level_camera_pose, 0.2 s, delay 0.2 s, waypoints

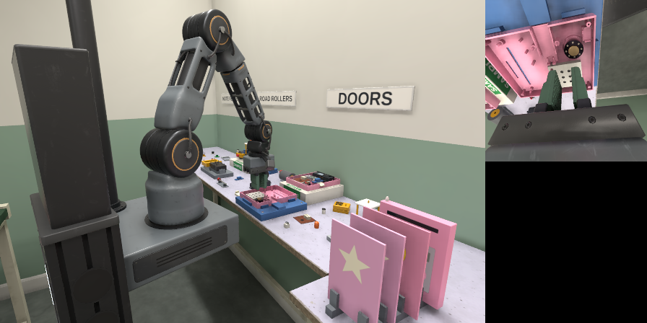R 50 303 910, 0 100 0, -88 1 -47, 18. Base. Camera 385, -1 23 97, 100 2 0
R513576478500600500412501453018 B500500500

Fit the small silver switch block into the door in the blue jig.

R522574504500600500411500454024
